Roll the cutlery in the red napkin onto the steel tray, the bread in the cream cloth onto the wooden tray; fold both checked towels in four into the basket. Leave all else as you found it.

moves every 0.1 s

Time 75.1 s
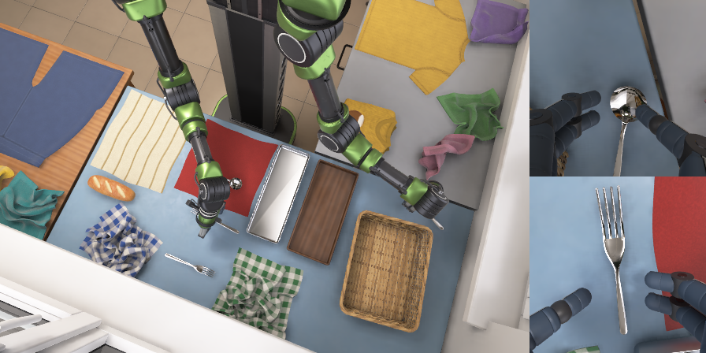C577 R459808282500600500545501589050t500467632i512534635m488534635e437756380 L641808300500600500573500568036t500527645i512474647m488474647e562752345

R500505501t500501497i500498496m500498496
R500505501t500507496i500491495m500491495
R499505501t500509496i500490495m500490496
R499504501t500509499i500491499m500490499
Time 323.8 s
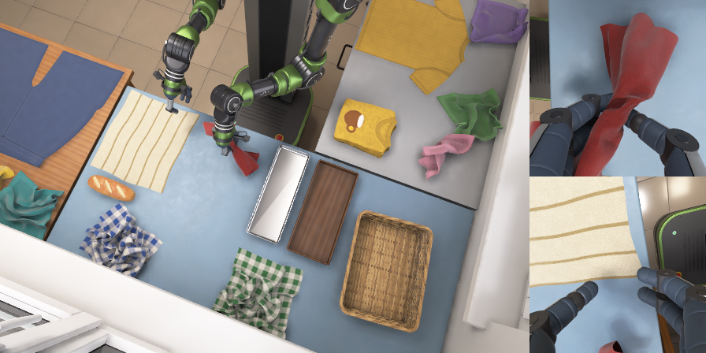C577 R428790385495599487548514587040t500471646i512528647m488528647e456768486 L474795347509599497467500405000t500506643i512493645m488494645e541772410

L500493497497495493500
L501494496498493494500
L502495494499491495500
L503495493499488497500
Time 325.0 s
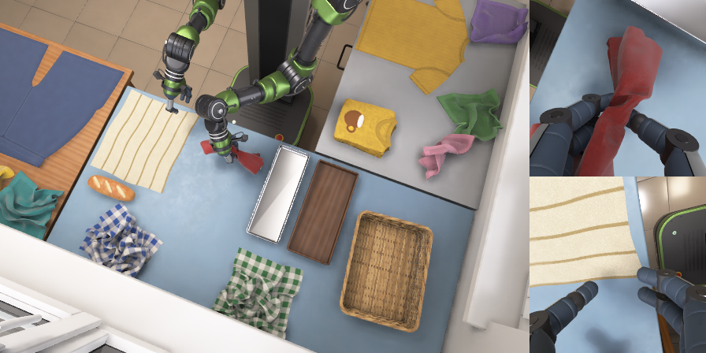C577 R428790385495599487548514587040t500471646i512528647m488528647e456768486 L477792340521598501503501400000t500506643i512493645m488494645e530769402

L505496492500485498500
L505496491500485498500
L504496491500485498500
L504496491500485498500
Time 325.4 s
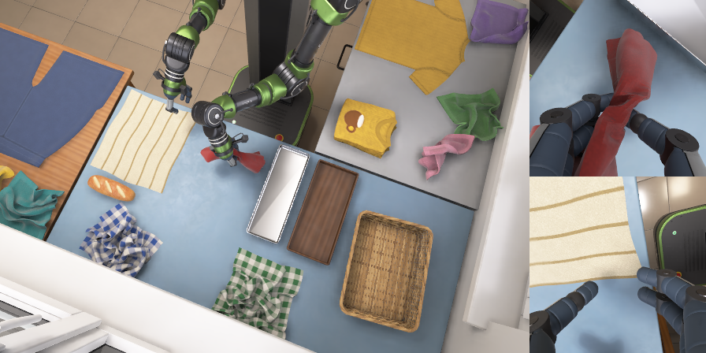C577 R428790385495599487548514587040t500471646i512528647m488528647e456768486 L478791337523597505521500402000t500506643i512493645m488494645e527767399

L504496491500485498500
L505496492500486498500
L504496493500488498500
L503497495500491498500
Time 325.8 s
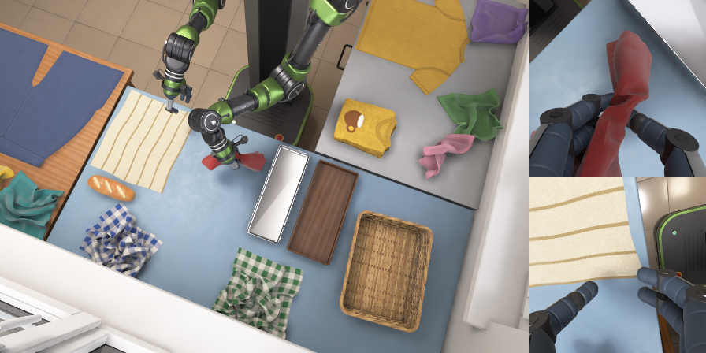C577 R428790385495599487548514587040t500471646i512528647m488528647e456768486 L479790334523597509536500407000t500506643i512493645m488494645e524766396

L503498497500494499500
hold
L502499499500498500500
L501499500
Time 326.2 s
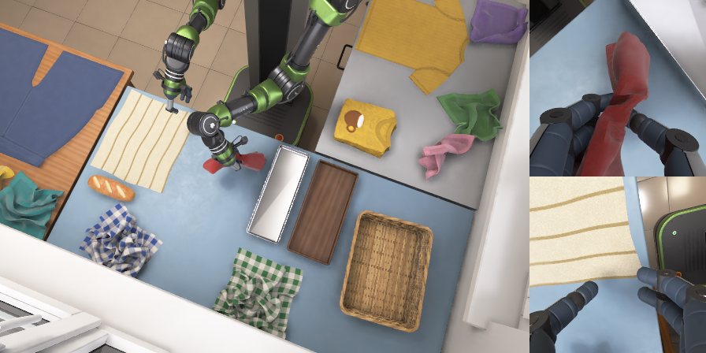C577 R428790385495599487548514587040t500471646i512528647m488528647e456768486 L480790333524597510541500409000t500506643i512493645m488494645e523765394

hold
hold
hold
hold
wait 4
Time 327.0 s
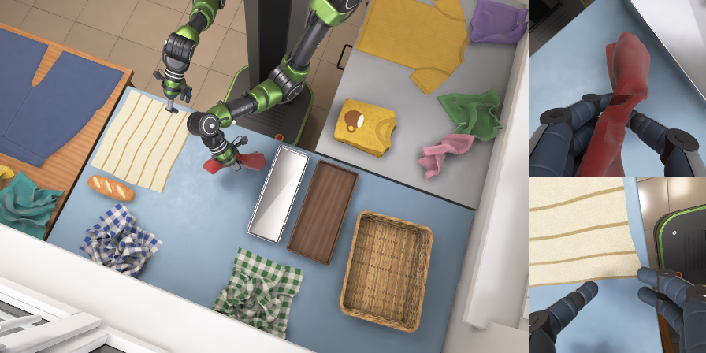C577 R428790385495599487548514587040t500471646i512528647m488528647e456768486 L480790333524597510541500409000t500506643i512493645m488494645e523765394

hold
hold
hold
hold
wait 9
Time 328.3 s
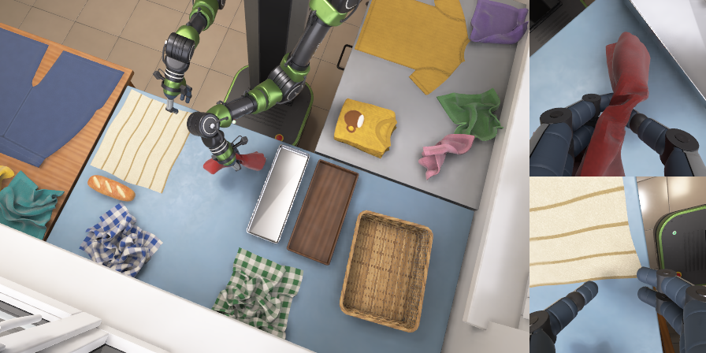C577 R428790385495599487548514587040t500471646i512528647m488528647e456768486 L480790333524597510541500409000t500506643i512493645m488494645e523765394

hold
hold
hold
hold
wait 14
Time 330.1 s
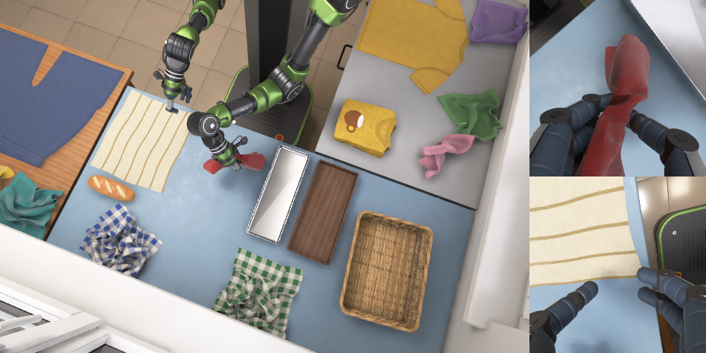C577 R428790385495599487548514587040t500471646i512528647m488528647e456768486 L480790333524597510541500409000t500506643i512493645m488494645e523765394

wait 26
L501498501
hold
R501498501 L501497501
R501497501e500497499 L501496501e499496500
R501496501e500496499 L500495501e500495500
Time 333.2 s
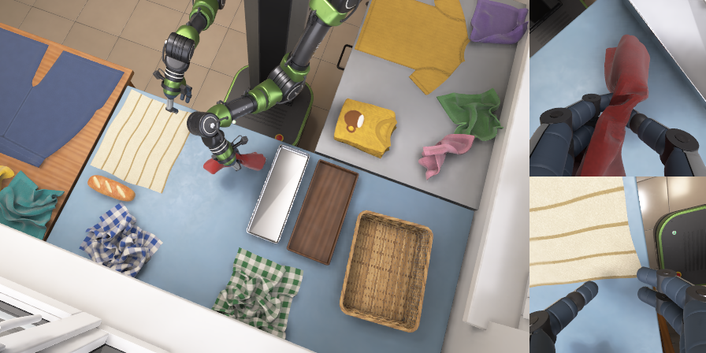C577 R428789385495599487548514587040t500471646i512528647m488528647e456768486 L480789333524597510541500409000t500506643i512493645m488494645e523765394

R500495500e500495499 L500494501e500494500
R500495501e500495499 L500495501e500495500
R500494501e500495498 L501494500e500494500
R501494501e500495499 L501494500e500494500
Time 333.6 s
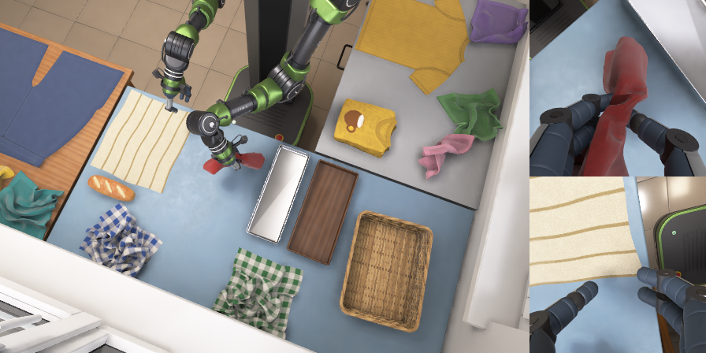C577 R427788385495599487548513587040t500471646i512528647m488528647e456766486 L480788333524597510541500409000t500506643i512493645m488494645e523763394

R501493501e500494499 L501493500e500494500
R501493500e500494499 L501492501e500493500
R501493501e500493499 L501492501e500493500
R501493500e500493499 L501492501e500493500
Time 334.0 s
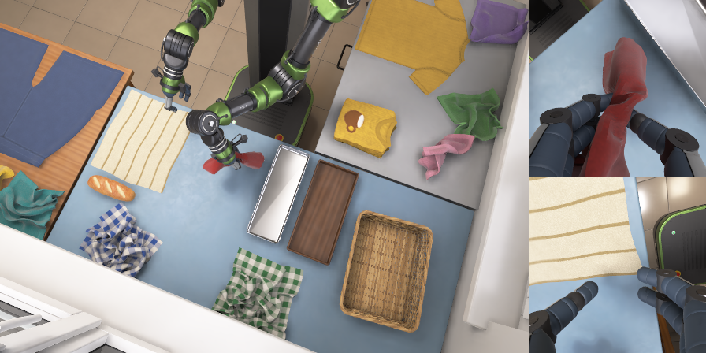C577 R427786385495599487548514587040t500471646i512528647m488528647e456764486 L480786333524597510541500409000t500506643i512493645m488494645e523761394

R501493501e500493499 L501492501e500493500
R501492501e500493499 L500492501e499492499
R501492501e500493499 L500492501e499492499
R501492501e500493499 L500492500e499492499
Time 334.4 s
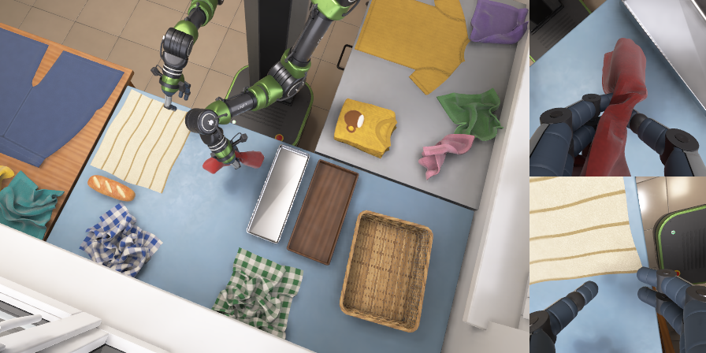C577 R428784385495599487548513587040t500471646i512528647m488528647e456762486 L480784333524597510541500409000t500506643i512493645m488494645e523759394

R501493501e500493499 L501492500e500493500
R501493501e500494499 L501492500e500493500
R501493501e500494499 L501492501e500493500
R501493501e500494498 L501492501e500494500
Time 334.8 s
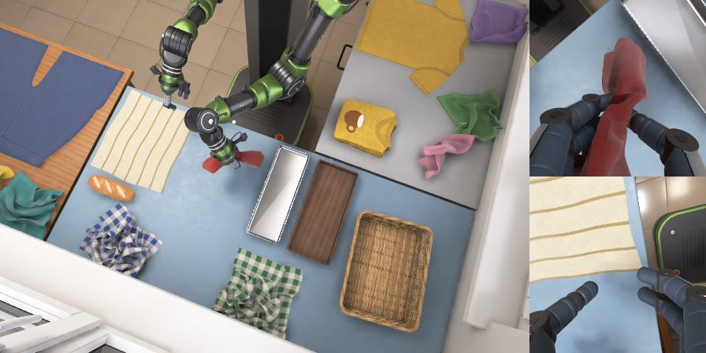C577 R428782385495599487548513587040t500471646i512528647m488528647e456760486 L480782333524597510541500409000t500506643i512493645m488494645e523757394

R501494500e500495498 L501493501e500494500
R501494500e500495498 L501494501e500495500
R501495500e500496499 L501495501e500495500
R500495501e500496499 L501495501e500496500
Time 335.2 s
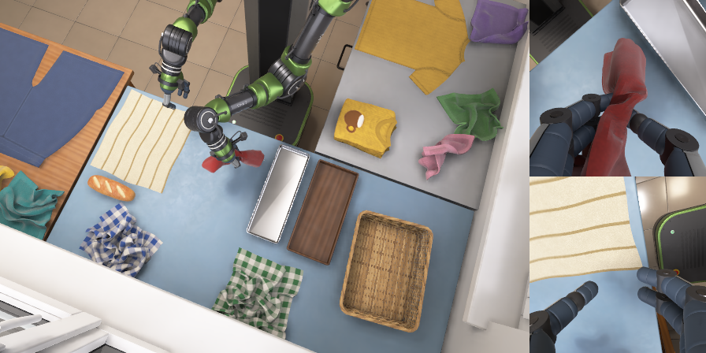C577 R428780385495599487548514587040t500471646i512528647m488528647e456758486 L480780333524597510541500409000t500506643i512493645m488494645e523755394

Re500497499 Le499496499
R501497501 L500496501
R501498501
hold
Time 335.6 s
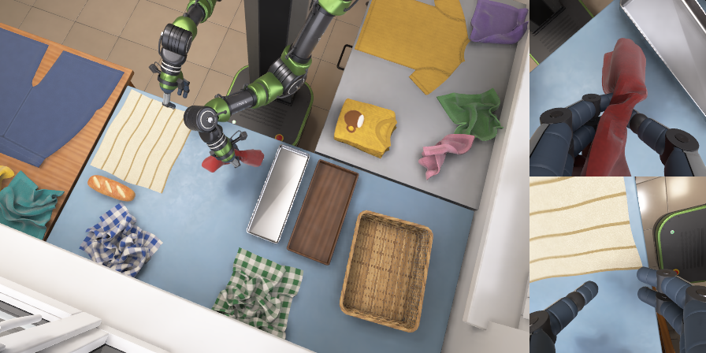C577 R428779385495599487548514587040t500471646i512528647m488528647e456758486 L480779333524597510541500409000t500506643i512493645m488494645e523754394

L501498500
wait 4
L503499501
L505499500
L510499499
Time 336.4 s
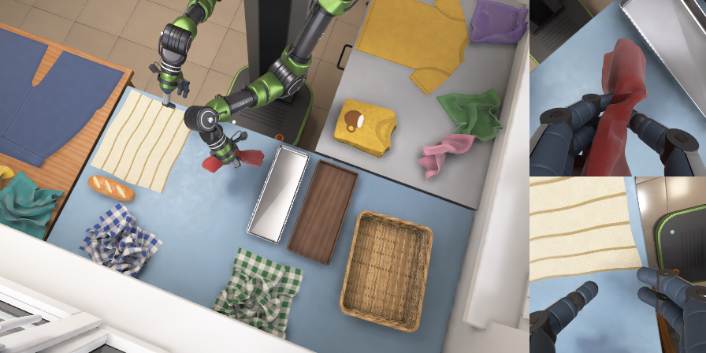C577 R428779385495599487548514587040t500471646i512528647m488528647e456758486 L480779333524597510541500409000t500506643i512493645m488494645e523755394

L514498498500499500500
L519498498
L522498497
L525499496500499500500
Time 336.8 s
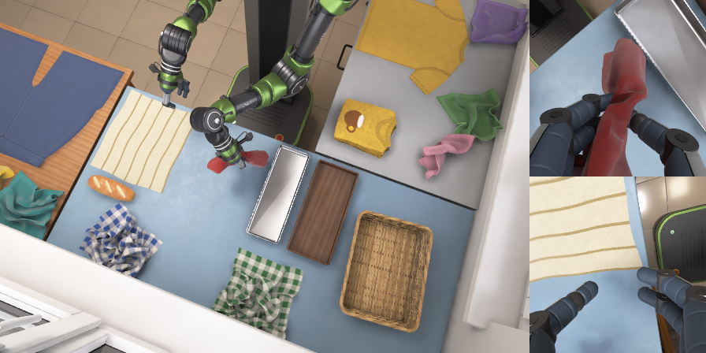C577 R428779385495599487548514587040t500471646i512528647m488528647e456758486 L485779332523597510542500409000t500506643i512493645m488494645e526756395

L525500496500498499500
L525499496
L525499496
L526499496500499500500
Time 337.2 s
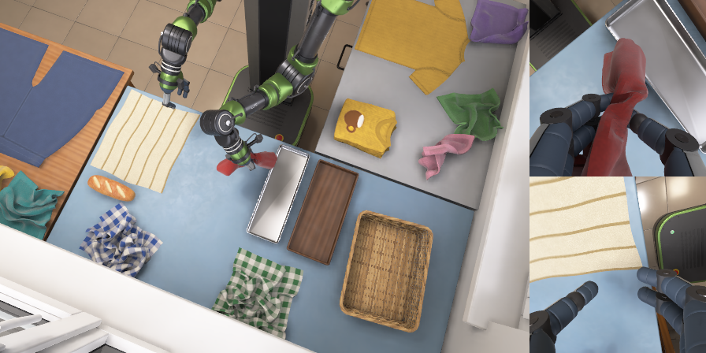C577 R428779385495599487548514587040t500471646i512528647m488528647e456758486 L493779331524597511543500410000t500506643i512493645m488494645e530757396

L526499496500499500500
L526499497500498500500
L525499497
L523500497
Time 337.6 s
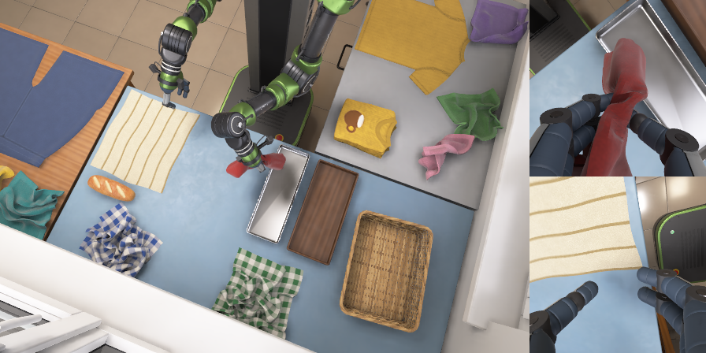C577 R428779385495599487548514587040t500471646i512528647m488528647e456758486 L501779330523597511545500411000t500506643i512493645m488494645e534758398

L521502497500499500500
L517506499500499500500
L512509499500498500500
L507513501
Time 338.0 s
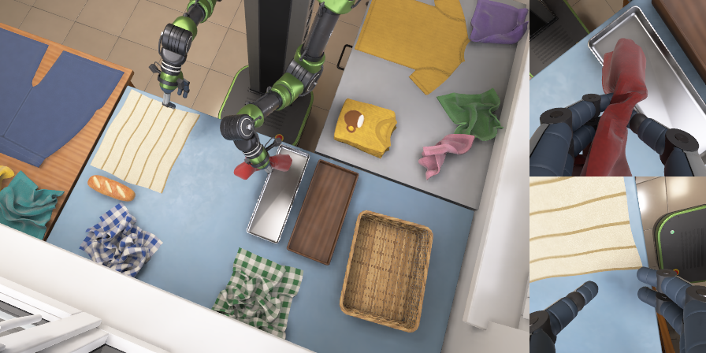C577 R428779385495599487548514587040t500471646i512528647m488528647e456758486 L506781329523597512546500411000t500506643i512493645m488494645e537759399

L504516502499498500500
L502518502
L502518502499499501500
L501516502499499501500
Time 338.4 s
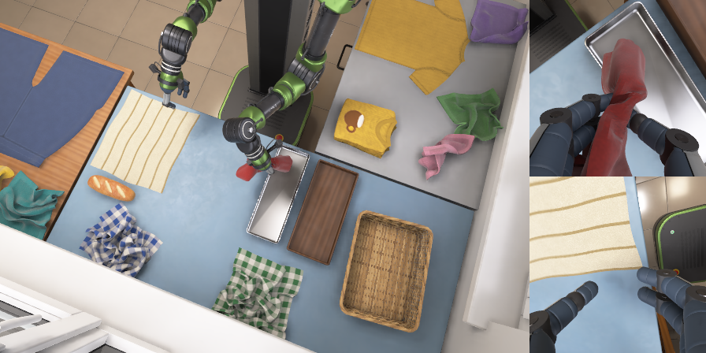C577 R428779385495599487548514587040t500471646i512528647m488528647e456758486 L507787329522597512547500412000t500506643i512493645m488494645e539760401

L501514502
L501511502500499501500
L501508502500499500500
L501504501500499500500
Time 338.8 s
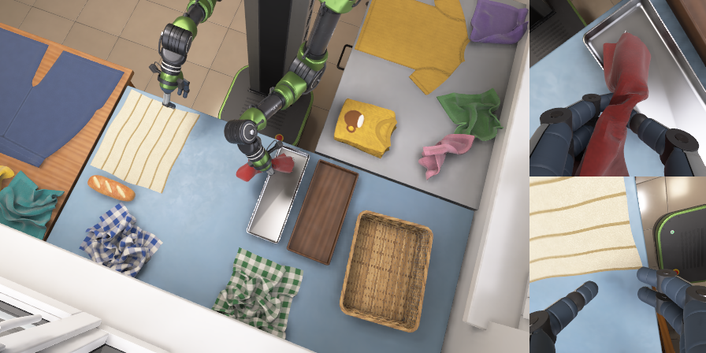C577 R428779385495599487548514587040t500471646i512528647m488528647e456758486 L507791329521597512548500412000t500506643i512493645m488494645e540760402

hold
hold
hold
hold
hold
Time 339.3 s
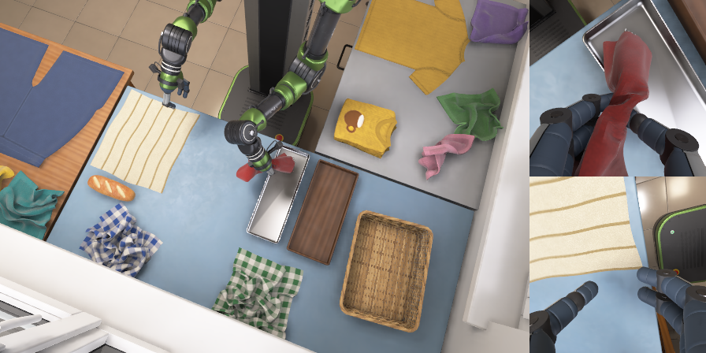C577 R428779385495599487548514587040t500471646i512528647m488528647e456758486 L507791329522597512549500413000t500506643i512493645m488494645e540760402

hold
hold
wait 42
L501499500500499500500
L502499500500498501500
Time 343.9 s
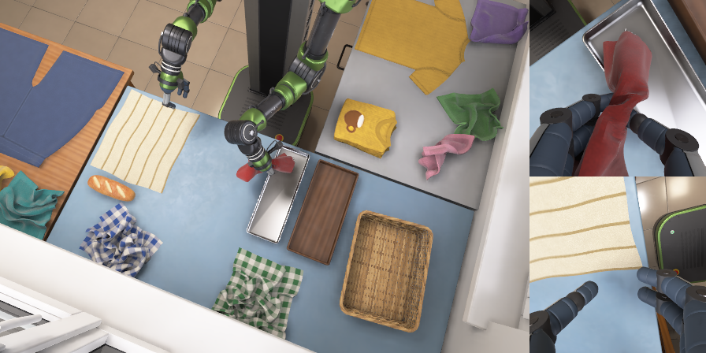C577 R428779385495599487548514587040t500471646i512528647m488528647e456758486 L507791329521597512549500413000t500506643i512493645m488494645e540760402

L503500498499495501500
L504500497499493502500
L506500495498490502500
L507500495498489502500
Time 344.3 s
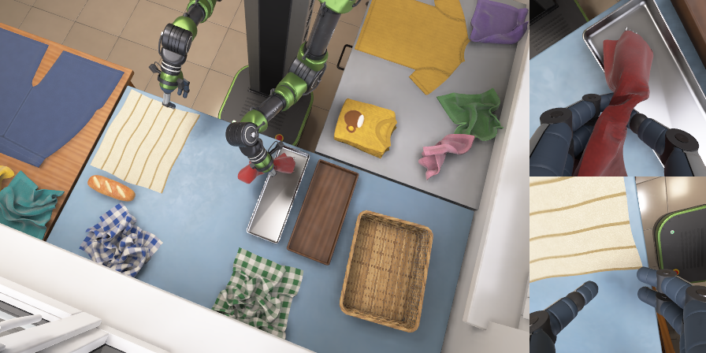C577 R428779385495599487548514587040t500471646i512528647m488528647e456758486 L508792328519597512553500415000t500506643i512493645m488494645e540760401

L507500494498488502500
L508500494498487503500
L508500493498487503500
L508500493498487503500
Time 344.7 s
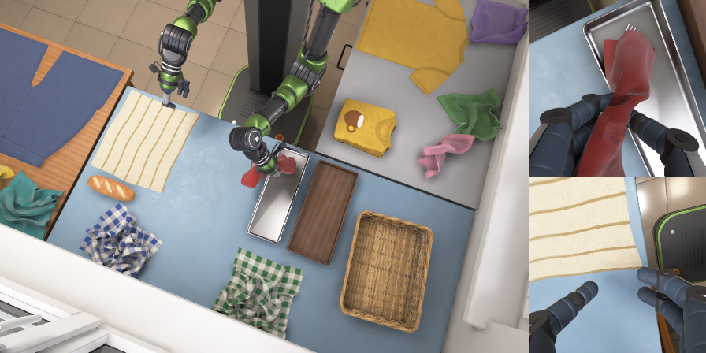C577 R428779385495599487548514587040t500471646i512528647m488528647e456758486 L510792326515598512564500423000t500506643i512493645m488494645e540760400

L508501492497487502500
L508501491497486502500
L508501491496485503500
L508501490496485503500
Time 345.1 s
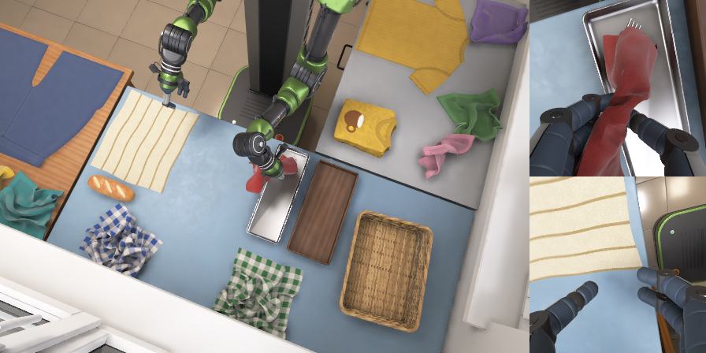C577 R428779385495599487548514587040t500471646i512528647m488528647e456758486 L513793323510599511576500435000t500506643i512493645m488494645e540759398

L509502490496485503500
L509502489496485503500
L509503489496485502500
L509503489496485502500
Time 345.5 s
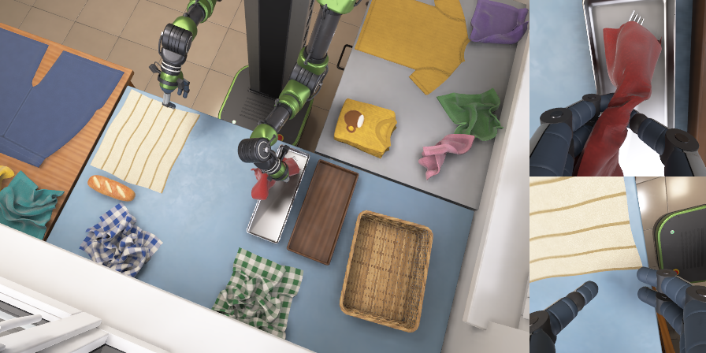C577 R428779385495599487548514587040t500471646i512528647m488528647e456758486 L515793320506599509584500446000t500506643i512493645m488494645e540759396

L509504489496485502500
L510504489495484502500
L511505490495485502500
L511506490495485502500
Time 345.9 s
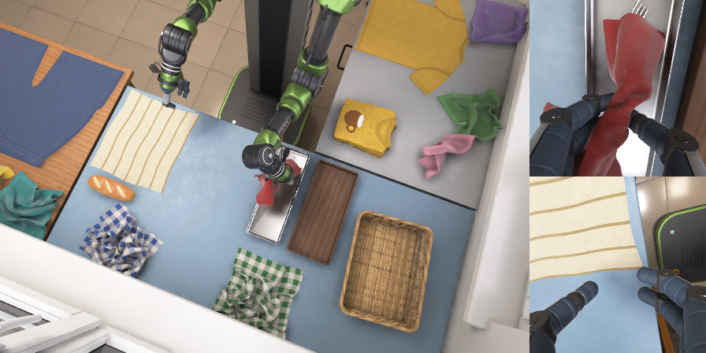C577 R428779385495599487548514587040t500471646i512528647m488528647e456758486 L518795316502600504593500463000t500506643i512493645m488494645e540758394

L512506490495485501500
L511506490495485501500
L511506491496486501500
L510506492496487501500
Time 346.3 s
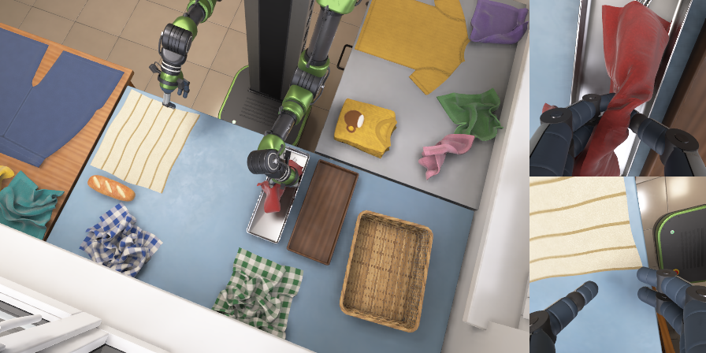C577 R428779385495599487548514587040t500471646i512528647m488528647e456758486 L521797313500600500597500477000t500506643i512493645m488494645e541758393

L507504494497490501500
L505502496497493501500
hold
L502500499499498500500
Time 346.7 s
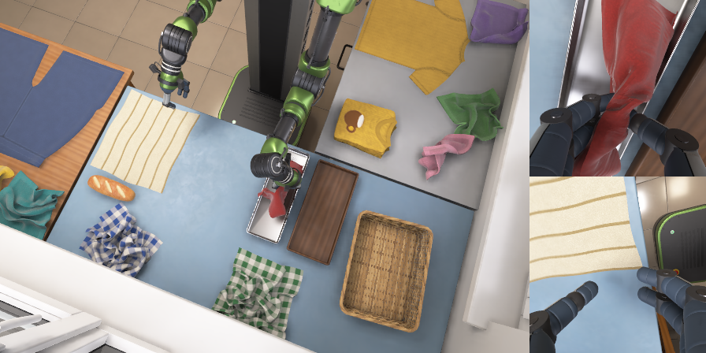C577 R428779385495599487548514587040t500471646i512528647m488528647e456758486 L523799310499600496599500487000t500506643i512493645m488494645e541758392

hold
hold
hold
hold
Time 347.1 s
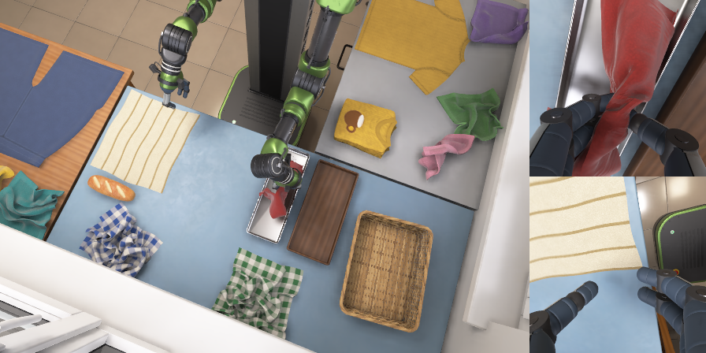C577 R428779385495599487548514587040t500471646i512528647m488528647e456758486 L523799310500600496599500488000t500506643i512493645m488494645e541758392

hold
hold
hold
hold
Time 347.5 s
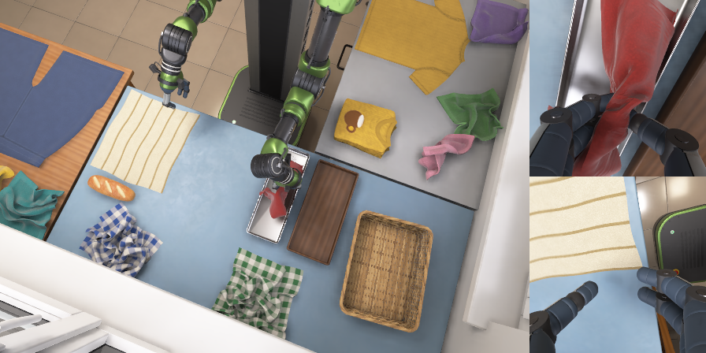C577 R428779385495599487548514587040t500471646i512528647m488528647e456758486 L523799310500600496599500488000t500506643i512493645m488494645e541758392

hold
hold
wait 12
L500500500
L500502499
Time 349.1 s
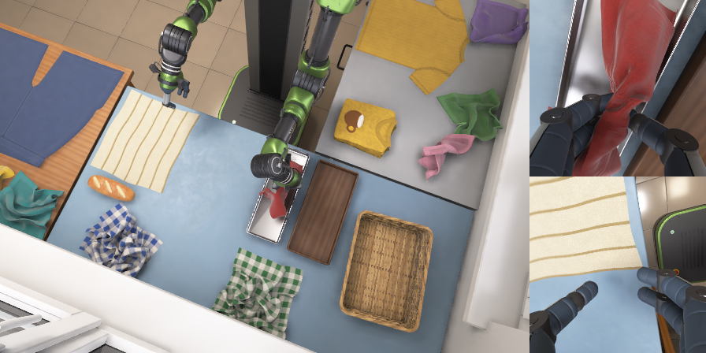C577 R428779385495599487548514587040t500471646i512528647m488528647e456758486 L523799310500600496599500488000t500506643i512493645m488494645e541758392

L500505497500501500500
L500508496
L500510495499502500500
L500511495
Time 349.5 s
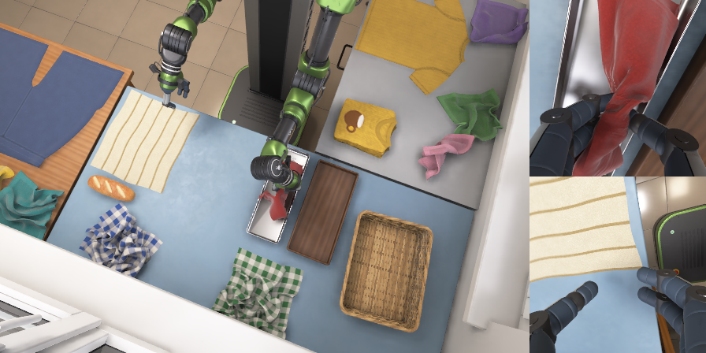C577 R428779385495599487548514587040t500471646i512528647m488528647e456758486 L523801309500600496599500487000t500506643i512493645m488494645e541758391

L500510495499502500500
L500510495
L499510496499502501500
L499510496
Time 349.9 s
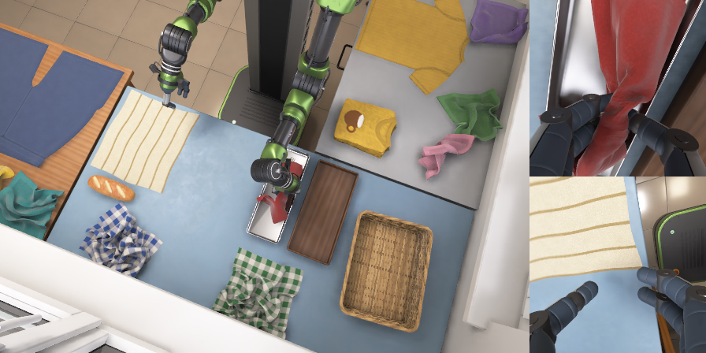C577 R428779385495599487548514587040t500471646i512528647m488528647e456758486 L523804307500600495599500485000t500506643i512494645m488494645e541758391

L498510498499502500500
L497509498500502500500
L496508499500502500500
L495508499500502500500
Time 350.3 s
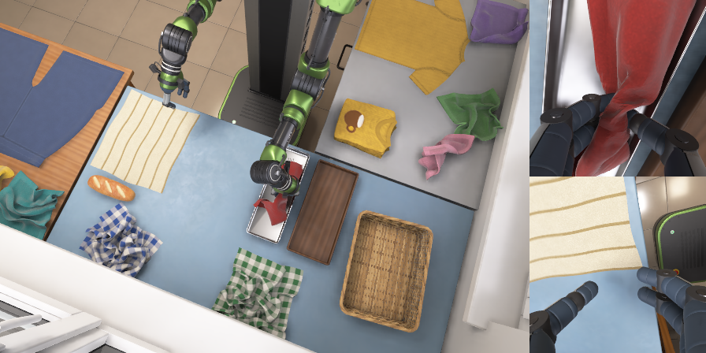C577 R428779385495599487548514587040t500471646i512528647m488528647e456758486 L522808306499600495599500483000t500506643i512494645m488494645e540757390

L495508499500502500500
L495507500500502500500
L494505501500502500500
L494505502500502500500
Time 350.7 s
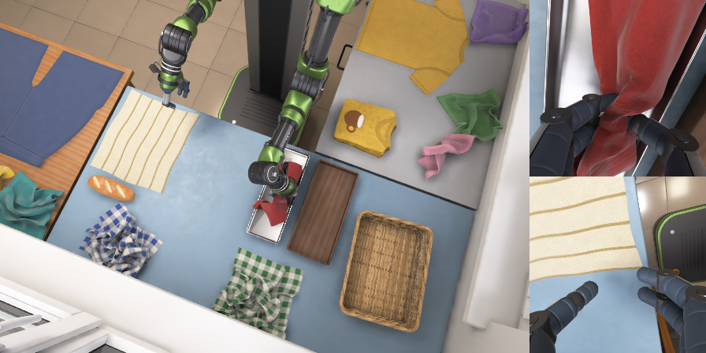C577 R428779385495599487548514587040t500471646i512528647m488528647e456758486 L520810306499600495598500481000t500506643i512494645m488494645e540757390

L494505502499502500500
L494504502499502500500
L494503502
L495502502500502501500
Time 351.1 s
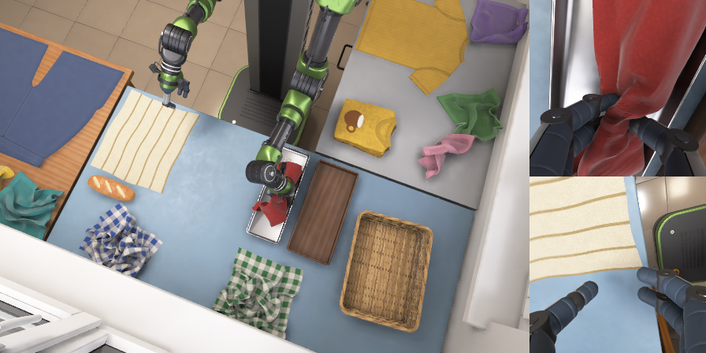C577 R428779385495599487548514587040t500471646i512528647m488528647e456758486 L518812306499600495598499479000t500506643i512494645m488494645e539757390

hold
hold
L500501501500500500500
L500501501
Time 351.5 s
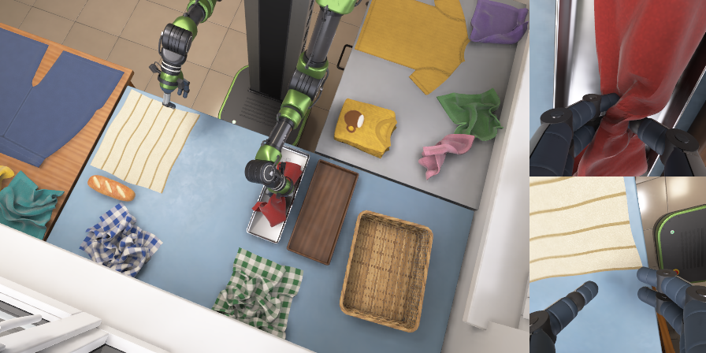C577 R428779385495599487548514587040t500471646i512528647m488528647e456758486 L518812306499600495597500478000t500506643i512494645m488494645e539757390

hold
hold
hold
hold
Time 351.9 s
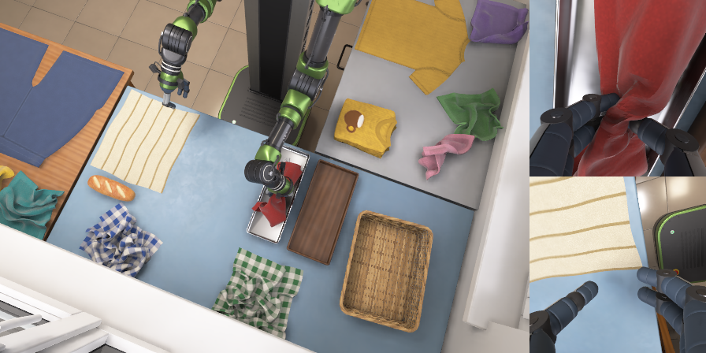C577 R428779385495599487548514587040t500471646i512528647m488528647e456758486 L517812306499600495597500478000t500506643i512494645m488494645e539757390

Lt500487493i500511495m500511495
Lt500495498i500505498m500504498
Lt500506502i500495501m500495501
Lt500509503i500493502m500492502
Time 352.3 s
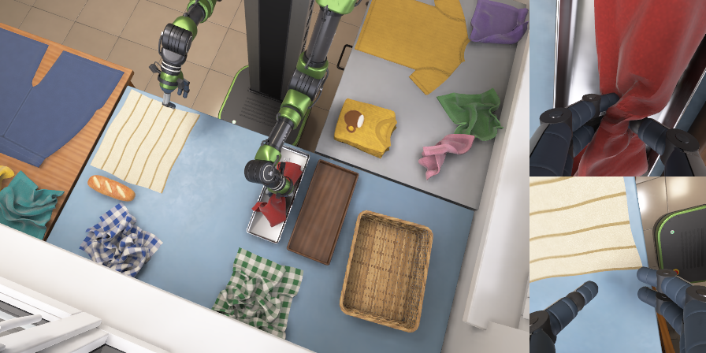C577 R428779385495599487548514587040t500471646i512528647m488528647e456758486 L517812306499600495597500478000t500507643i512492645m488493645e539757390

Lt500511503i500492502m500491502
L501500501t500510503m500494501
Lt500508502i500498500m500498500
hold
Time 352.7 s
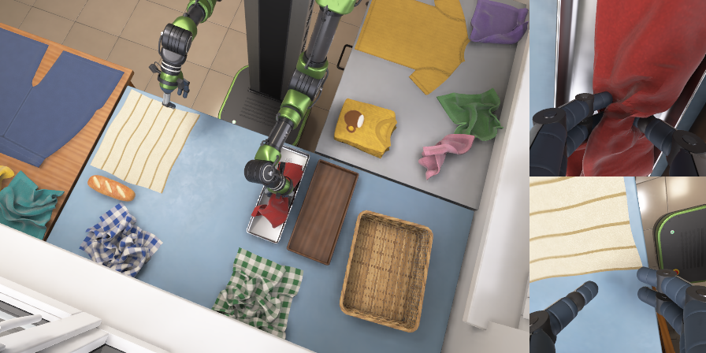C577 R428779385495599487548514587040t500471646i512528647m488528647e456758486 L517812306499600495597500478013t500516645i512486647m488486646e539757390

Lt500507501i500498500m500498500
Lt500507501
Lt500509500i500495500m500496500
hold
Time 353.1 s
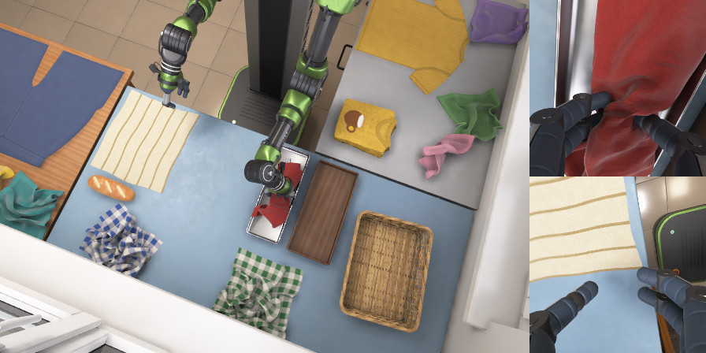C577 R428779385495599487548514587040t500471646i512528647m488528647e456758486 L517812306499600495598500478021t500521645i512483647m488483646e539757390

hold
Lt500504501i500499500
Lt500505501i500497500m500497500
hold
Lt500507501i500495500m500495500
Lt500507501
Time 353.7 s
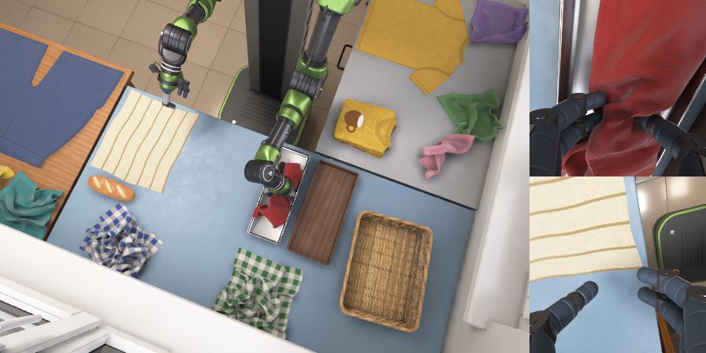C577 R428779385495599487548514587040t500471646i512528647m488528647e456758486 L517812306499600495598500478028t500524645i512479647m488479646e539757390

L501499500t500509500i500495500m500495500
hold
Lt500509500i500495500m500495500
hold
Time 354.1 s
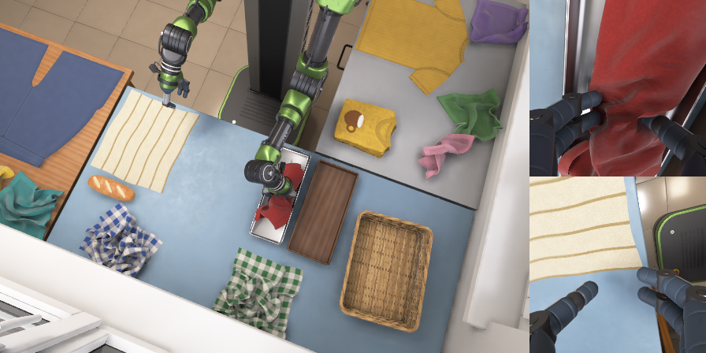C577 R428779385495599487548514587040t500471646i512528647m488528647e456758486 L517812306499600495598500478039t500530645i512474647m488475646e539757390

L501499501t500508500i500496500m500496500
L500497501t500505500
L500495501t500505500i500497500m500497500
L501493501t500503501
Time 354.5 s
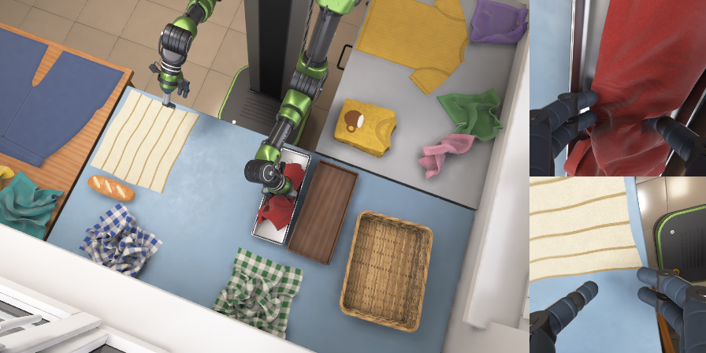C577 R428779385495599487548514587040t500471646i512528647m488528647e456758486 L517811306499600495598500478047t500535645i512471647m488471646e539757390

L501491501t500503501i500498500m500498500
L501490501t500501501
L500489500t500499500i500498500m500498500
L500489501t500496499
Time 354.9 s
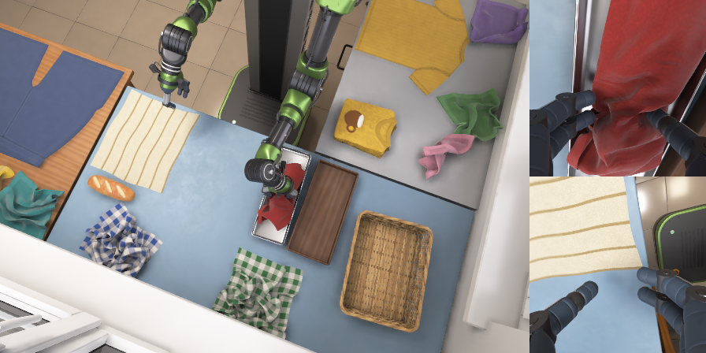C577 R428779385495599487548514587040t500471646i512528647m488528647e456758486 L518808306499600495598500478052t500538646i512469647m488469646e539757390

L500488501i500498500m500498500
L499486502498501501500t500497500
L499482504496501501500
L498478506494502502500
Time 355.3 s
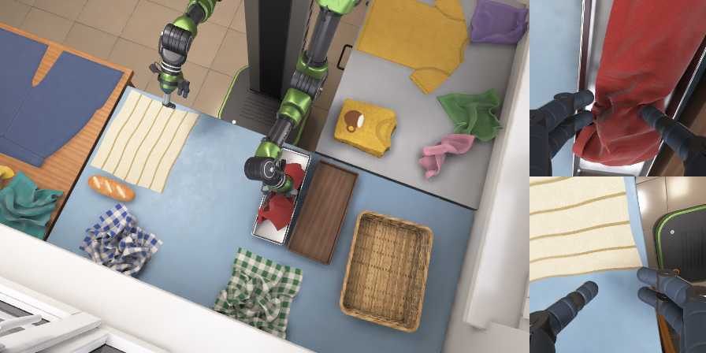C577 R428779385495599487548514587040t500471646i512528647m488528647e456758486 L517804306498600493597500477050t500534646i512467647m488467646e539758391

L498475507492502502500
L498474507491502502500
L498476507492502502500
L499479506493501501500
